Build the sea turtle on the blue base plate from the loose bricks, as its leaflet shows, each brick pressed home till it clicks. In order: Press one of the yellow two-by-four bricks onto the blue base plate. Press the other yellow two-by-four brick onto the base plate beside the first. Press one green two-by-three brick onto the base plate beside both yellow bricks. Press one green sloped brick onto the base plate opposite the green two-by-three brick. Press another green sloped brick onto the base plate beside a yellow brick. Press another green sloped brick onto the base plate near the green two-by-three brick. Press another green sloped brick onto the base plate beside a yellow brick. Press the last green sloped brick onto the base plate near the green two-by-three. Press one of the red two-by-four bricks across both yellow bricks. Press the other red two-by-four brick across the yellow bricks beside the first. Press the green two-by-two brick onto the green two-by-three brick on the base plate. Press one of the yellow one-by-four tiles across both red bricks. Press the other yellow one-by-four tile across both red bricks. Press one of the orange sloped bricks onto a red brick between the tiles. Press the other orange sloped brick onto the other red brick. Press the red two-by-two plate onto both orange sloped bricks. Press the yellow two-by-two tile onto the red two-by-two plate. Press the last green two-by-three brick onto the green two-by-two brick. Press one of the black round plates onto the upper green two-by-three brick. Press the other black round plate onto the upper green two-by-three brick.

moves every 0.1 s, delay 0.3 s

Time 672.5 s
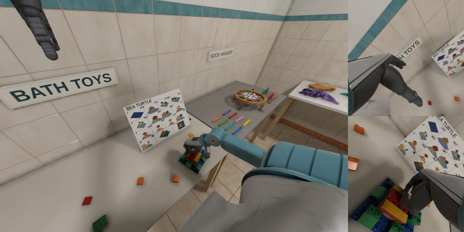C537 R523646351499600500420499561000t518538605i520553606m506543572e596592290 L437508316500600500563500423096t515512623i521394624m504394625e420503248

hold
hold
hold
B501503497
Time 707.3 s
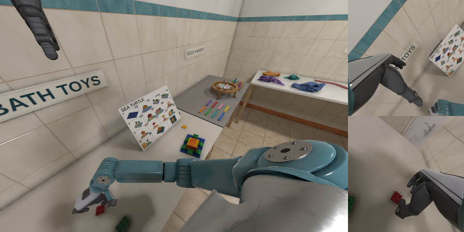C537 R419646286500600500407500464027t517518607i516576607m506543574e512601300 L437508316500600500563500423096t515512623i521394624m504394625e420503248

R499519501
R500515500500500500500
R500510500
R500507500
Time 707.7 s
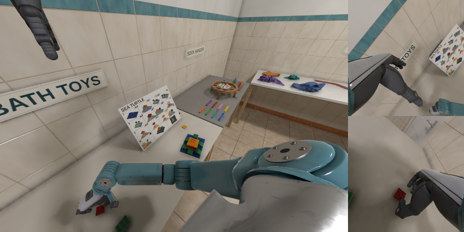C537 R418654287500600500407500464027t516518607i516576607m506543574e511602298 L437508316500600500563500423096t515512623i521394624m504394625e420503248

hold
hold
hold
hold
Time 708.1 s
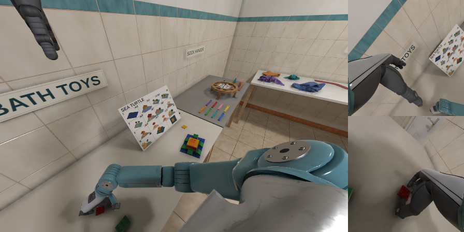C537 R418658287500600500407500464027t516518607i516576607m506543574e510602297 L437508316500600500563500423096t515512623i521394624m504394625e420503248

Rt500503500i500498501
Rt500505500i500496501
Ri500495501
Ri501495500
Ri501495500
Rt501501500i501495500
Rt500496500i500495501
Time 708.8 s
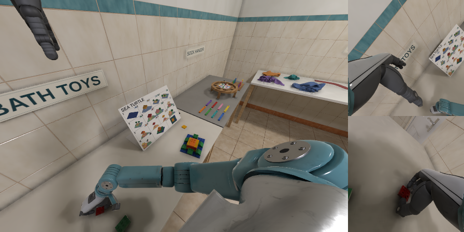C537 R417658287500600500407500464021t516522607i517572608m506543574e510602297 L437508316500600500563500423096t515512623i521394624m504394625e420503249

Rt500498500i499500500
Rt500502499i500500499
Rt501507499i501497499m500500497
Ri501496499
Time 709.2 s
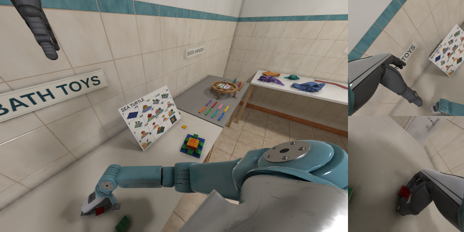C537 R418659287500600500407500464018t517522607i518567607m506543574e510602297 L437508316500600500563500423096t515512623i521394624m504394625e420503248

R500497500m500500497
R500494500t500505499i500495499m500500497
R500491500m500500497
R500490500i501494498m500500497
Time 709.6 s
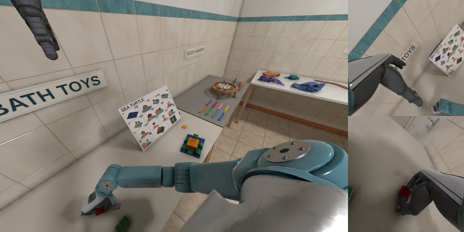C537 R418659287500600500407500464016t517524606i518566607m506543571e510602297 L437508316500600500563500423096t515512623i521394624m504394625e420503248

R500489500
R500488500m500500497
R500490500
R499493500m500500497
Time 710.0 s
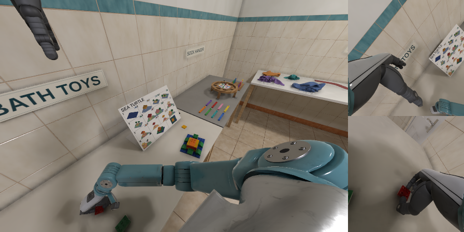C537 R418655287500600500407500464016t517525607i517567608m506544568e511602298 L437508316500600500563500423096t515512623i521394624m504394625e420503248

R499496500
hold
Rm500501498
R500500500
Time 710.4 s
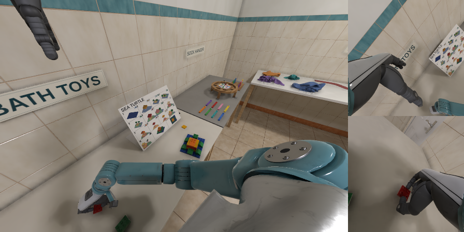C537 R418651287500600500407500464016t517525607i518567608m506544565e511601299 L437508316500600500563500423096t515512623i521394624m504394625e420503248

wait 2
R504489502
R509477506
R522470518499504500500
R536469528499508499500
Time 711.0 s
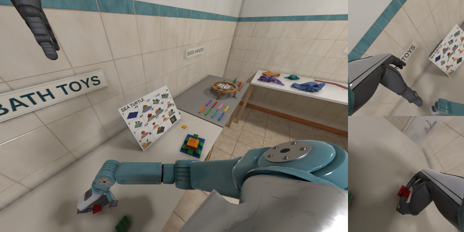C537 R418651287500600500407500464016t517525607i518567608m506545562e511601299 L437508316500600500563500423096t515512623i521394624m504394625e420503248

R546474534499510499500
R550480537499510499500e548503517
R552485538499511499500
R552489539499511499500
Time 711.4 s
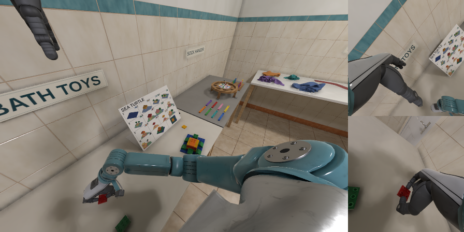C537 R427639294500600500405500470016t517525607i518567608m506545562e520602306 L437508316500600500563500423096t515512623i521394624m504394625e420503248

R553492540498510499500
R553493540498510499500
R552495539499511499500
R552496539499511500500
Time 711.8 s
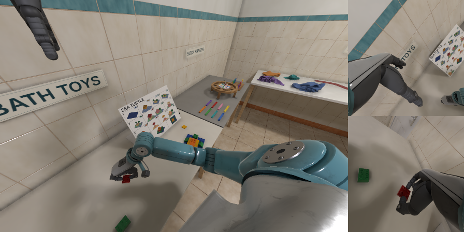C537 R449632310500600498401500486016t517525607i518567608m506545562e541602312 L437508316500600500563500423096t515512623i521394624m504394625e420503249

R552497539499510500500
R552498539499510499500
R552500539499510499500e543477496
R552501539499511500500e540476494
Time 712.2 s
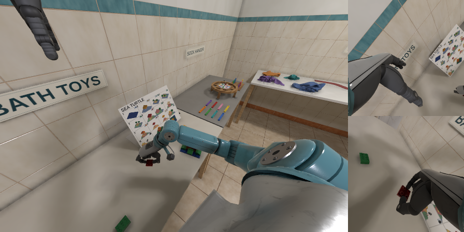C537 R472629327500600496400500502016t517525607i518567608m506545562e564596316 L437508316500600500563500423096t515512623i521394624m504394625e420503248

R552502539499511500500e536475494
R553503539499511500500e530475494
R552506539500511500500e524479493
R551509538500510500500
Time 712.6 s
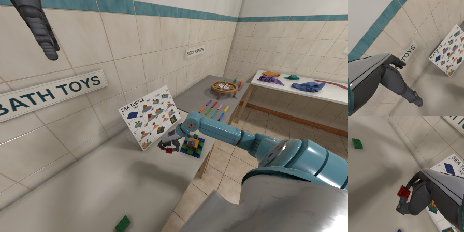C537 R495629344499600494401500517016t517525607i518567608m506545562e584585314 L437508316500600500563500423096t515512623i521394624m504394625e420503248

R545512534499509499500
R537515528499508499500
R524515517500505500500
R511513508
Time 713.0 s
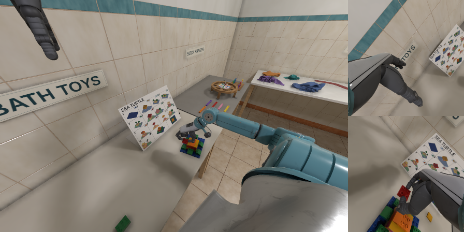C537 R517631361497600494405499533016t517525607i518567608m506545562e595576311 L437508316500600500563500423096t515512623i521394624m504394625e420503249

R503508503
hold
hold
hold
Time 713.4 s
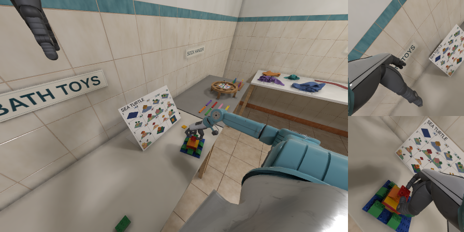C537 R529637369496600493408500540016t517525607i518567608m506545562e596577310 L437508316500600500563500423096t515512623i521394624m504394625e420503248

hold
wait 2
R500505500
R500510500500501500500
R500509500
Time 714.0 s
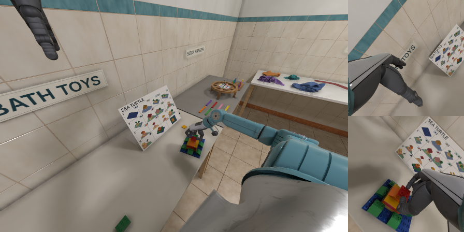C537 R529638370497600493408500540016t517525607i518567608m506545562e595577310 L437508316500600500563500423096t515512623i521394624m504394625e420503248

R501505500
R500502500
hold
R500501500
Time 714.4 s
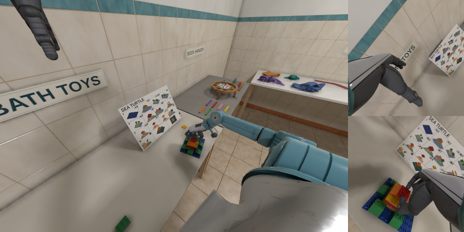C537 R529641370497600493409500541016t517525607i518567608m506545562e595579309 L437508316500600500563500423096t515512623i521394624m504394625e420503248

R500502501
hold
R499502500
R499502501
hold
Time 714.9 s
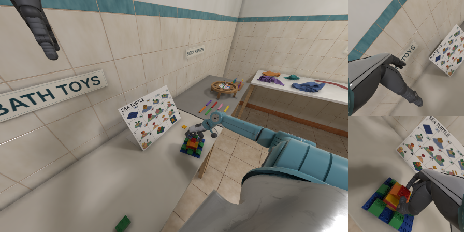C537 R529641370497600493409500541016t517525607i518567608m506545562e594579309 L437508316500600500563500423096t515512623i521394624m504394625e420503249

hold
hold
R500502499
hold
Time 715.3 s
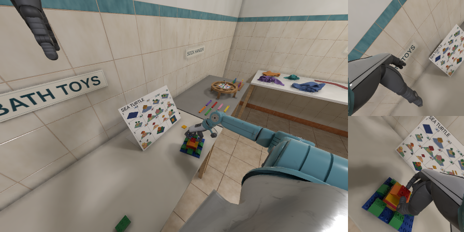C537 R528641370497600493409500541016t517525607i518567608m506545562e594580310 L437508316500600500563500423096t515512623i521394624m504394625e420503249

hold
R500501500t499502499i500497499
Rt500500501i500499500
Rt500499500i500501500
Rt500498500i500502500
Rt500497500i500503500
R500500500t500496500i500503500
Rt500498500i500504500m500499502
Ri499503500m500499506
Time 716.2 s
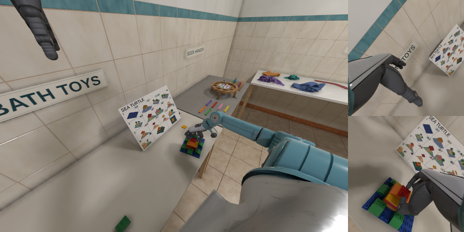C537 R528642370497600493409500541018t517524607i518568608m506545562e594580309 L437508316500600500563500423096t515512623i521394624m504394625e420503248

hold
R500498500m500500506
R500492500m500500506
R500486499500500499500t500504499i500497499m500500506
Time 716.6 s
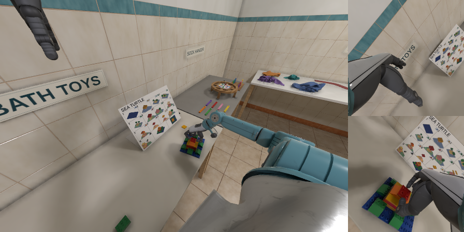C537 R528642370497600493409500541022t517521607i517572608m506544565e594580309 L437508316500600500563500423096t515512623i521394624m504394625e420503248

R500489499504500498500t500506500i501495500
R501496499507500497500t500505500i501495500
R501500499505500498500i500495500
R500501500i500495500
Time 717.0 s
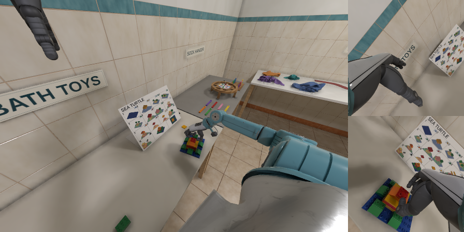C537 R528638370498600494409500541020t517523607i517571608m506543574e596577310 L437508316500600500563500423096t515512623i521394624m504394625e420503248

Rt500501499i500495500
R500501500t501502499i501495500
Rt501503500i501495500
R500501500t500504500i500495500
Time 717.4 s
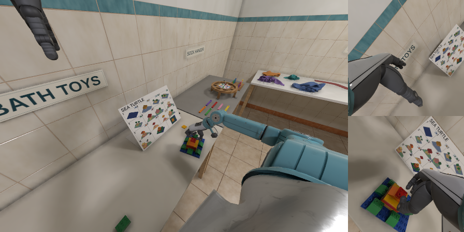C537 R529637370500600500409500541013t517527607i517566608m506543574e597576309 L437508316500600500563500423096t515512623i521394624m504394625e420503249

Rt500504500i501495500
Rt500504500i501495500
Rt500503500i501495500
R500501500t500503500i500495500
